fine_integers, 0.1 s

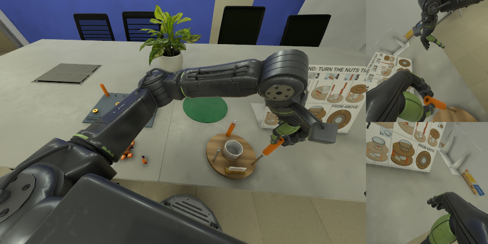R 383 -479 115, -1 0 -100, 86 -50 -1, 96, tips 15 -12 123, 21 106 124, 4 106 125, -13 107 122, -28 104 102. L 361 -175 205, 1 -2 -100, -37 93 -2, 12, tips 15 -33 124, 24 -59 125, 7 -60 125, -10 -43 56, -22 -42 51. Base. Head 20 50. Camera 93 23 510, 60 22 -77, 34 -94 0
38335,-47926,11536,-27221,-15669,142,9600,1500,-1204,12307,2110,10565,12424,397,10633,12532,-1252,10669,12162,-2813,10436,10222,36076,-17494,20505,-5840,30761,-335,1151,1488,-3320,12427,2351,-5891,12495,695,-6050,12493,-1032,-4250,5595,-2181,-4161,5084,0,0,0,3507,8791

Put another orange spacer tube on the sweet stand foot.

38335,-47935,11526,-27230,-15674,147,9600,1492,-1200,12307,2112,10562,12425,393,10631,12533,-1256,10666,12164,-2816,10434,10224,36000,-17486,19982,-5833,30758,-327,0,1526,-4888,11915,2198,-5183,12302,604,-5151,12098,-1054,-4279,5588,-2104,-4080,5142,21,14,2,3507,8788
